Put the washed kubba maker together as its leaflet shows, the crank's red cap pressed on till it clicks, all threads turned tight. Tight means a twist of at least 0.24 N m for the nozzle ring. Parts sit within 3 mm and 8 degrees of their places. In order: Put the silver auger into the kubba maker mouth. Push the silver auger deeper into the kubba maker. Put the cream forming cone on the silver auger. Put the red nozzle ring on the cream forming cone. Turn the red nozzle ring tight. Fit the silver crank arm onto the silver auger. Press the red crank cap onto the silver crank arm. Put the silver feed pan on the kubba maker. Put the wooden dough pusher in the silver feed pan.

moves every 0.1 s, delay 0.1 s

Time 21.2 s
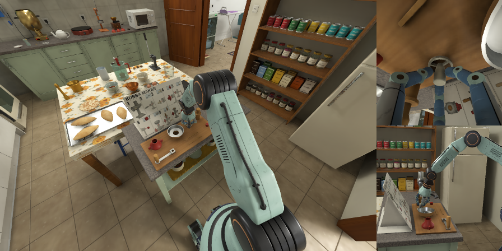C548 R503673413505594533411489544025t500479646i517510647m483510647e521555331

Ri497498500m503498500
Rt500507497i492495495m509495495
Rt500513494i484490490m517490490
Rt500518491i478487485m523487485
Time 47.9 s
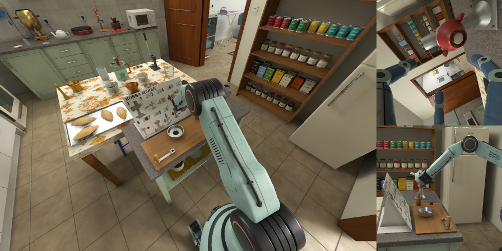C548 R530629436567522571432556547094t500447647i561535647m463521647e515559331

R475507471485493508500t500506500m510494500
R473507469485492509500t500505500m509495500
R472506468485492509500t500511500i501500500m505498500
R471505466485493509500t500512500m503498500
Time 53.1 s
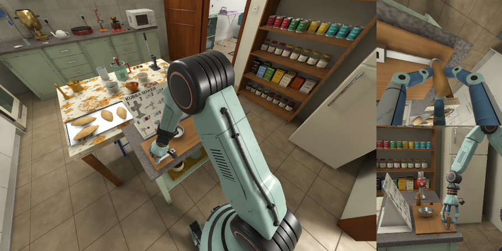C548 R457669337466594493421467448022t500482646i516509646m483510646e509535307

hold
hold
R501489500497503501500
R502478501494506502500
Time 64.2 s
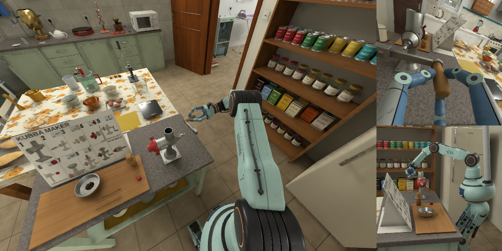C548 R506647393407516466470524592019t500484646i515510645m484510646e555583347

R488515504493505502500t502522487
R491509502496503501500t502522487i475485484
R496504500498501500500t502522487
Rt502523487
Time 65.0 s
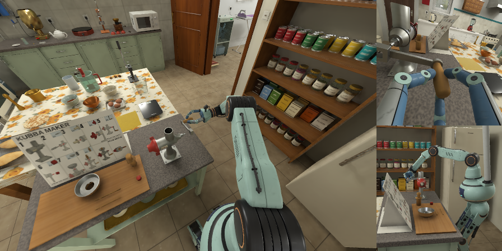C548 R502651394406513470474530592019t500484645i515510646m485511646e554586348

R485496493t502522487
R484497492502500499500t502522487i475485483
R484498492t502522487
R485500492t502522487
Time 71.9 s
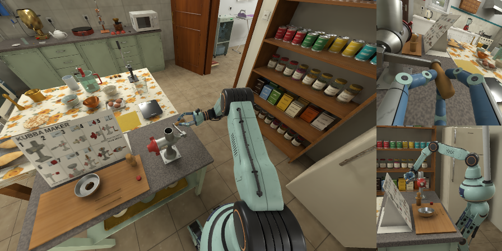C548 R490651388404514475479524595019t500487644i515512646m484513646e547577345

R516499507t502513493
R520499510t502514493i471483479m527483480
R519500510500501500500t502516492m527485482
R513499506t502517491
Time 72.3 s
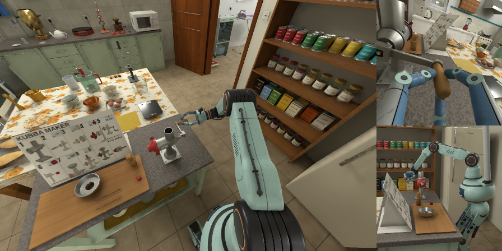C548 R496650391404514476480524595019t500484646i515510645m484510645e551579346

R505499502500501500500t502517491i473486481m526486482
R500500500t502517491
Rt502517491i472486481
Rt502517491
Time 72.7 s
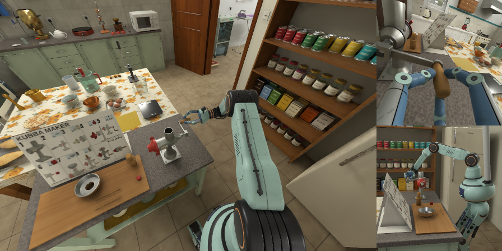C548 R498650392404514477481524595019t500484646i515510645m485510645e552579346

R498501501497497502500t502517491m526486483
R495504501495493504500t502517491
R492505499495494503500t502517491
R490502496t502517491
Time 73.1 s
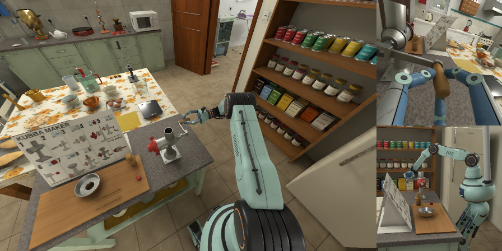C548 R497651392405510470474528592019t500484646i515510646m485510645e550586348

R491499494t502517491
R492499495t502518491
R494496497504500502500t502518491
R496491499508500505500t502518491
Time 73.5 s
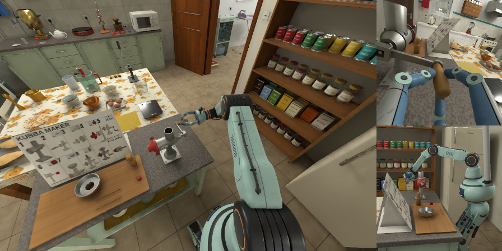C548 R493651390405509470473528592019t500484646i515510646m485510645e548584347

R498496499504500503500t502518491
R499506499495500497500t502518491
R499511499489500494500t502518491i473486481
R500511498488500494500t502518491i472486481
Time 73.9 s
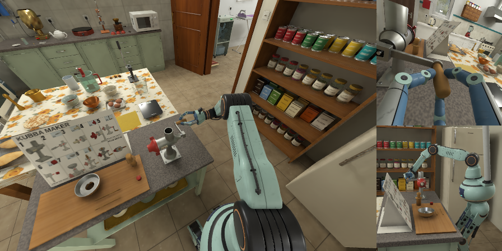C548 R492651390405509469473528592019t500484646i515510646m484510645e548584347

R500504499495500498500t502518491
R499494500505500502500t502518490
R497492500507500503500t502518490m526487483
R495496498t502518490
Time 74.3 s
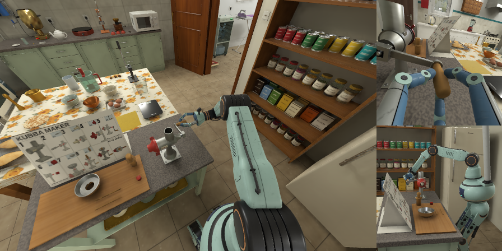C548 R492652389405509469473530591019t500484646i515510646m485510645e548584347

R494500497t502518490i473486481
R494500497t502518491i473487482
R496500498t502518491
Rt502518491
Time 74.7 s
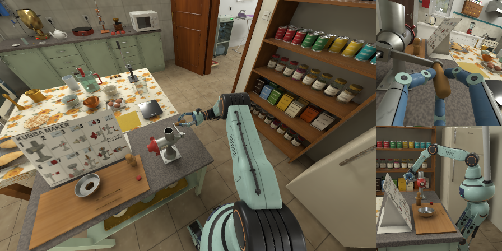C548 R490651388405509469473529592019t500484646i515510646m485511645e547583347

Rt502517491
Rt502517491
Rt502518491
R500503499497500499500t502518491
R501506498494500497500t502518491
R501510497490500495500t502517490
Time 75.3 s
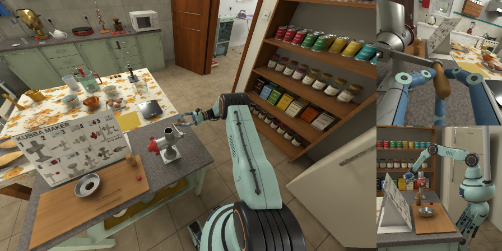C548 R490652388405509469473532591019t500484646i515510646m485511645e546584347

R502513496486500493500t502517491
R502515495484500492500t502517491
R503515494484500491500t502517491i474486483
R504515493484500491500t502517491
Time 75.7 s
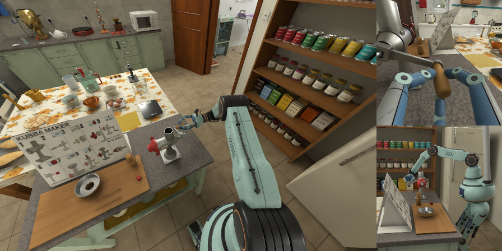C548 R490657386407512467477550583019t500485646i515510646m485511645e546586348

R504514492484500491500t502517491
R504513491484500491500t502517491i473486482
R505513491484500491500t502517491
R506512490483500491500t502517491m525486484
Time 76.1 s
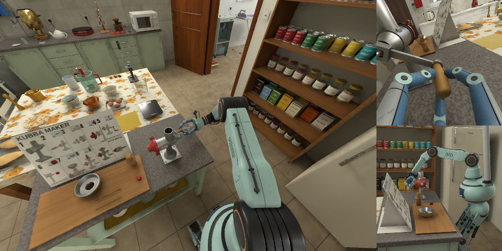C548 R492664382409517462486574566019t500485646i515510646m485511645e547589348

R506511489483500491500t502517491
R506510488484500491500t502517491
R506510487484500491500t502517491i472486481
R507509487483500491500t502517491
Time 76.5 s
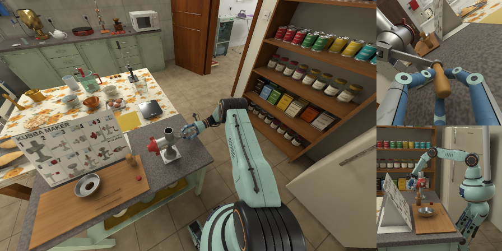C548 R495669377411520458498589546019t500485646i515510646m484511645e547590348

R507507487483500491500t502518491m526487484
R508506486484500491500t502518491
R508505486484500491500t502518491
R507504486485500492500t502518490
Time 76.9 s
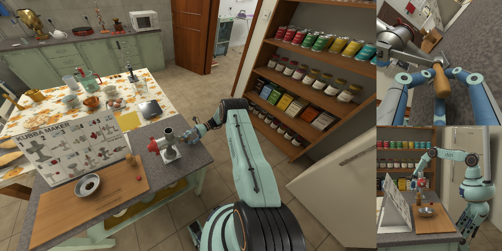C548 R499672371414520453511597522019t500484646i515510646m484510645e549590348

R506503488486500492500t502518490
R505502490488499494500t502518490
R504501493492499496500t502518491i472485481
R502501496496500497500t502518491
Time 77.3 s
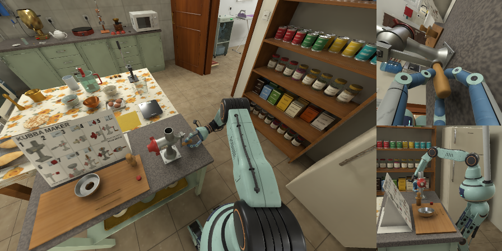C548 R501673366416519449521598503019t500484646i515510646m484510645e549590348

Rt502518490
Rt502518490i473486481
Rt502518490
R500501500t502516492i475487484m523488486
R500501500500500500500t501508497i488494494m511494495
Rt500499500i501500500m499500500
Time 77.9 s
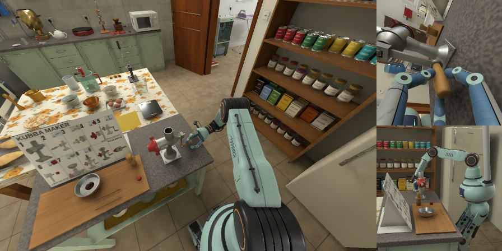C548 R502673365417520448523597501019t500484646i515510646m484510646e549589348

R501501501t500498500i502501500m498501500
R502500501t500496500i503502500m497502500
R511500506t500490500i508505500m492505500
R522499512t500489499m492504500
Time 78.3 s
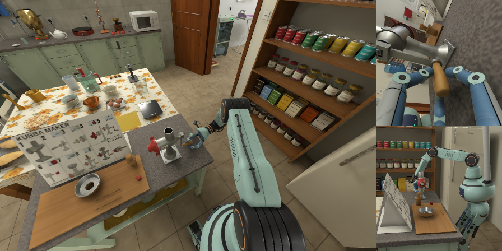C548 R504674367417520448523597501028t500478647i519512646m481512646e551590348

R532496506t500492500i506503501m495502501
R537493492500499500500t500498500
R531488474503497497500i501500500
R519484459506494493500
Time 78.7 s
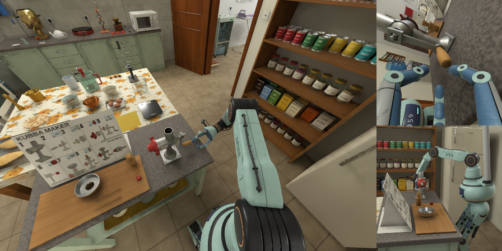C548 R518671363418522448524597503041t500471646i525515647m475514647e558586347

R507482453509492490500
R499482454511491488500
R492481456512490488500
R486481456512490488500
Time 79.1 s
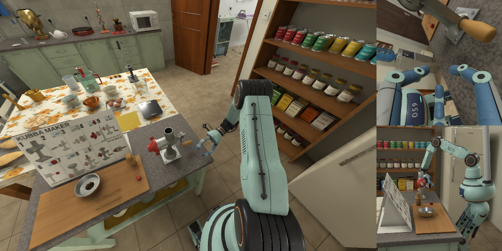C548 R519664344429543444538590521041t500472646i524514646m475514647e554560339

R480481456512491487500
R474480457513491487500
R468481459513491488500
R464482462512493489500
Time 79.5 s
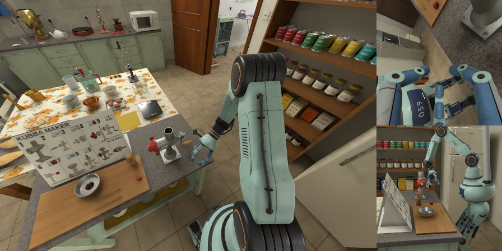C548 R509656326445565447549576542041t500472646i524514646m475514647e541537322

R459483466512494489500
R456485471513494489500
R452487476513495490500
R450489481512497491500
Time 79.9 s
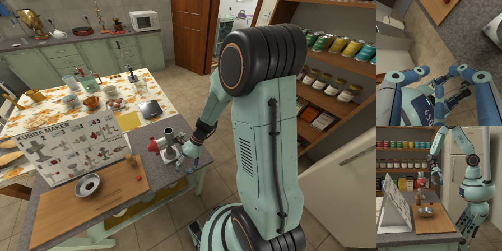C548 R490650313462582457556557560041t500472646i524514646m475514647e529522301

R448493486511497491500
R446496491512497491500
R445499495512498491500
R445503498512499491500
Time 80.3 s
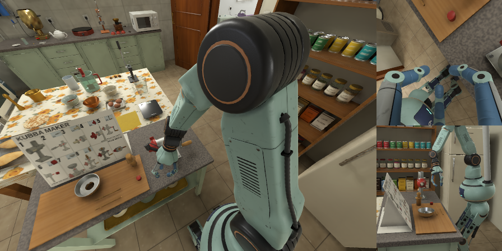C548 R467649308476593472560537571041t500472646i524514646m475514647e520520290

R444508501512500491500
R446513504513501491500
R452519506513501490500
R460524507512502490500
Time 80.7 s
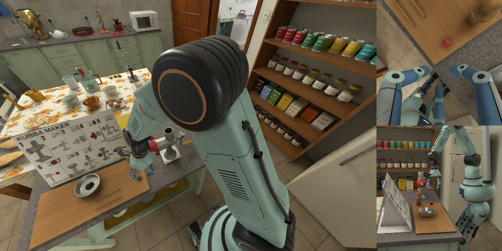C548 R447653309489599488564516575041t500472646i524514646m475514647e508525289

R472526506509502493500
R485524504506501496500
R496516502503501498500
hold
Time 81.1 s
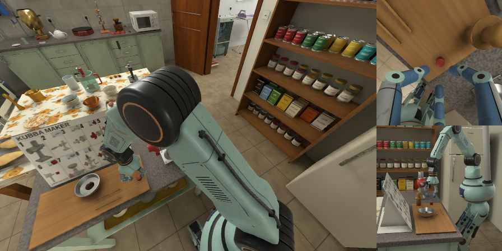C548 R437664312499600500566501575041t500472646i524514646m475514647e492536290

hold
R500500501
hold
R500501500
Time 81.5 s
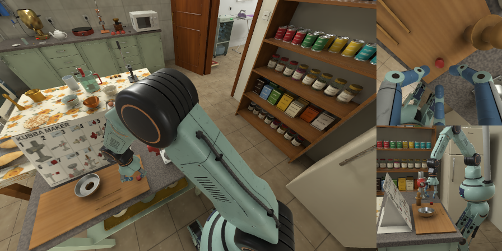C548 R437664312499600500566501575041t500472646i524514646m475514647e492537290

R499507500
R498515501501499499500
R497521501
R498524501500500499500
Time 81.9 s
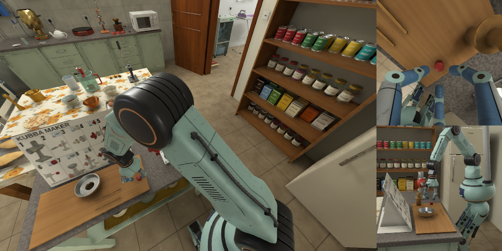C548 R436670312500600501566499575041t500472646i524514646m475514647e488540291

R499521501
R500516500
R500509500
R500503500
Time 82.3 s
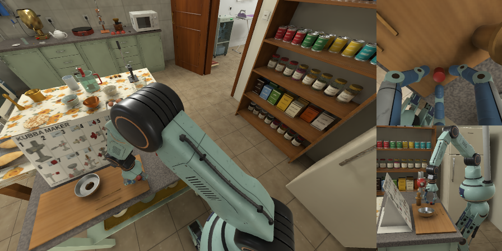C548 R436677312501600501566499575041t500472646i524514646m475514647e485545292

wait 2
Rt500502500i499499500m503498499
Rt500505500i496498500m505497499
Rm505497500
Rt500505500i496498500m504498500
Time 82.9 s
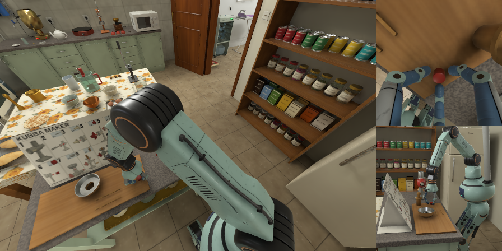C548 R436677312500600501566499575034t500476646i522513646m479512646e485545293

Rt500505500i496498500m504498500
Ri496497500m504497500
Rt500505500m504498500
Rt500505500i496497500m504498500
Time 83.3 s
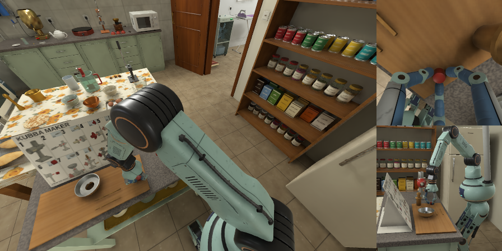C548 R436677312500600501566499575025t500480646i518511646m483510647e485545293

Ri496498500m504498500
Rt500501499i499499499m502499499
Rt500509495i488493493m512492493
Rt500517490i478487486m522487485
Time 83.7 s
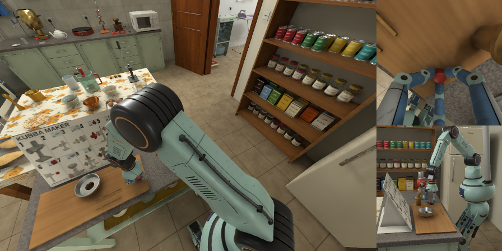C548 R436677312500600501566499575021t500482647i517510647m484509647e485545293

Rt500522488i473485482m527484481
Ri475486483m526485482
Rt500520489
hold
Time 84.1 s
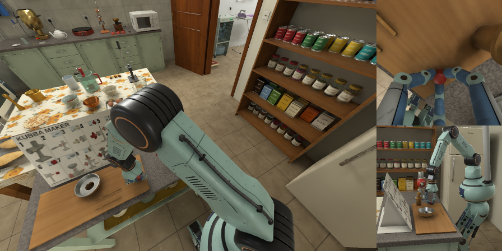C548 R436677312500600501566499575017t500485645i515508645m486508645e485545293

hold
R504488498497500502500
R510475497494500505500
R518470496490501508500
R525472494487502510500
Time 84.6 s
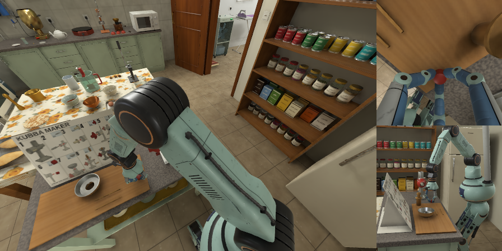C548 R438672311497600496566505575017t500485645i515508645m486508645e490540293

R533473495486502511500
R539474496485502511500
R545474499485503511500
R548475502486503512500
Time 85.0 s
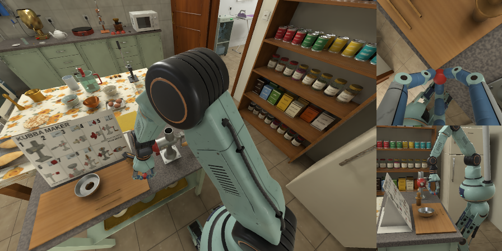C548 R453658308479594474565533568017t500485645i515508645m486508645e510527295

R548477507487503512500
R548478511487504512500
R547481516487504512500
R547483520487504512500
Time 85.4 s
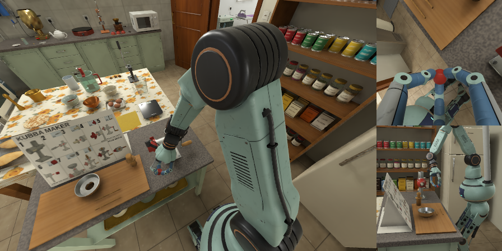C548 R473647312460582459560557556017t500485645i515508645m486508645e525523299

R545485525488504512500
R544488530488504513500
R540491535488504513500
R536494538488505514500
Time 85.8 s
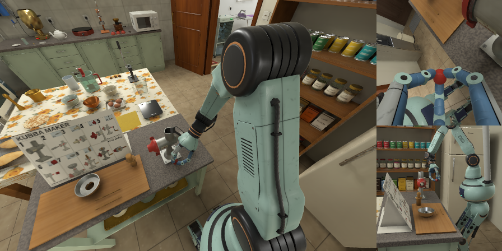C548 R490641322444567451551575543017t500485645i515508645m486508645e534525307

R532498541489505514500
R527502543489505514500
R521505544489505515500
R515508543490505516500
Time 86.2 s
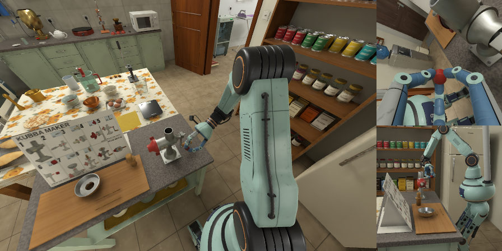C548 R505639342427542446534591524017t500485645i515508645m486508645e547543328

R509510540491506516500
R505512537491506515500
R501513533492505514500
R497512527493505513500i475487484m525485483
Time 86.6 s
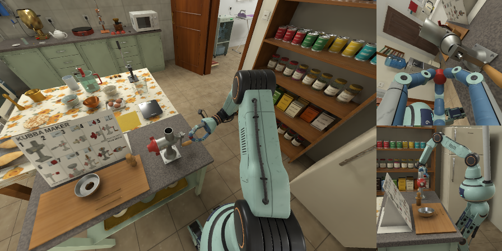C548 R508642359416516448514599509017t500485645i515508645m486508645e553564341

R493511519494504511500
R492509513496503508500
R495505506498502504500
R498502502
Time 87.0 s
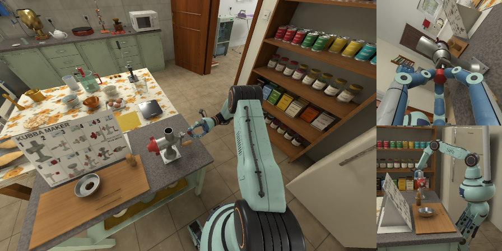C548 R506645366413501451500600502017t500485645i515509645m486508645e553574345

hold
hold
R495502497499500501500
R490503495499501502500
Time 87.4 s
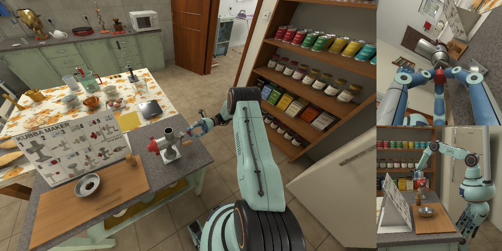C548 R505646367412500452499600502017t500485645i515509645m486508645e552575345

R487503494
R487501493
R488500493
R490500494
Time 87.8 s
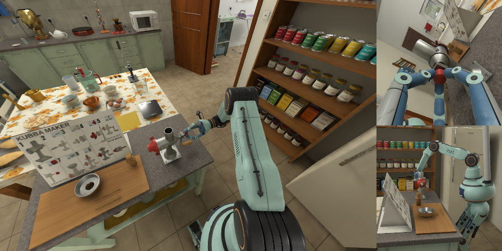C548 R499646364412498453497600501017t500485645i515509645m486508645e549575345

R493500496
R495501497
R497501499
R500501500
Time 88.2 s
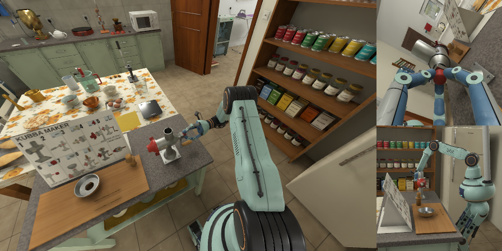C548 R498646363412498453497600501016t500485645i515508645m486508645e548575345

R502500501
R503500502
hold
hold
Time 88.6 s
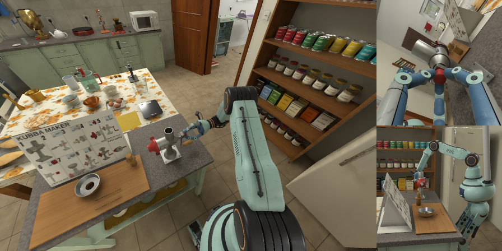C548 R499646364412498453498600501017t500485645i515509645m486508646e549575345

hold
Rt500510495i487493493m514492492
Rt500500501i499500500m501500500
Rt500498500i502501500m498501500
Rt500496500i503502500m497502500
R501501500500499500500t500489500i509505500m491506500
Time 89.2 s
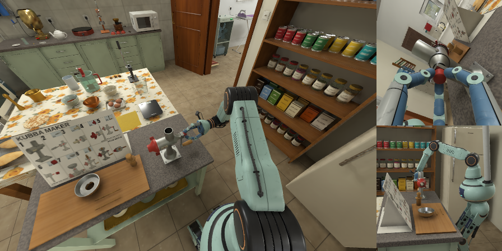C548 R499646364412498453497600501021t500482646i517510646m484509646e549575345

Rt500480500i522513500m478513500
Rt500470501i529517501m471517500
Rt500463500i534519500m467519500
Rt500470500i524514500m476514500
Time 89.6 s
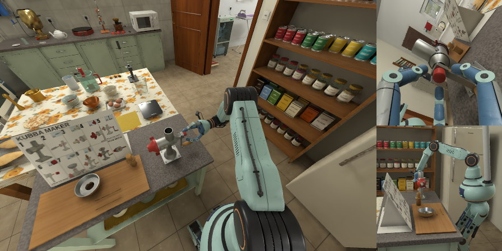C548 R500647364412498452497600501071t500458647i539522647m462522647e549575345

hold
Ri505503500
hold
hold
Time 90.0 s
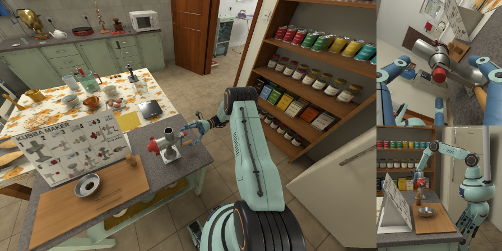C548 R500647364412498452498600501116t500434647i557533647m443533647e549575345

hold
hold
hold
R506498503
R516494509
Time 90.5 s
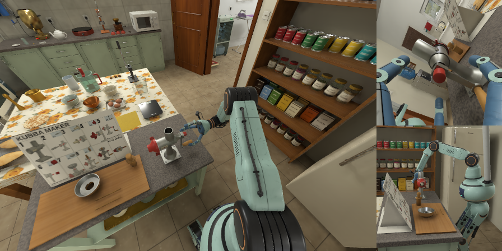C548 R500647364412498452498600501116t500434647i557533647m443533647e550575345

R513484507
R497469497500500499500
R479461487502500496500
R467464481504498492500
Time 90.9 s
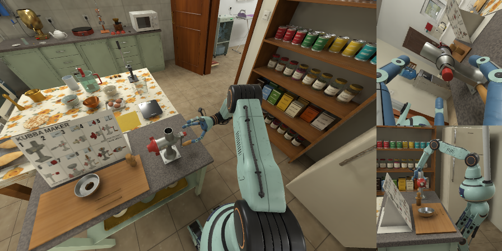C548 R501637365412500453499600501116t500434647i557533647m443533647e549564341

R461470478505497488500
R459476478507496485500
R458480477508496484500
R456485477509496485500
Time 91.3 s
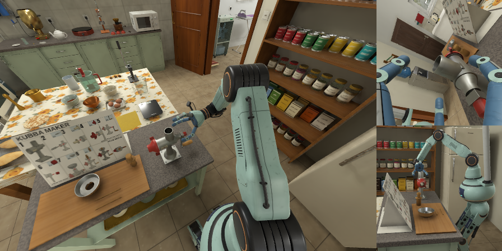C548 R484625355416521450518598511116t500434647i557533647m443533647e538544328

R454488476509495485500
R453491476508495486500
R453494476508495488500
R452496476509495488500
